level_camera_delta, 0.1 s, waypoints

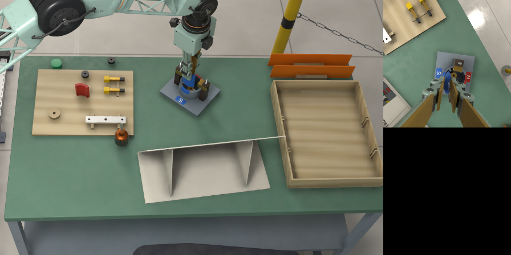R 159 1587 1273, 2 100 1, 58 -2 81, 15. Base. Camera 1740, 9 83 55, 99 -10 0

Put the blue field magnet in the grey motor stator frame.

R501512500500500500492 B500500500
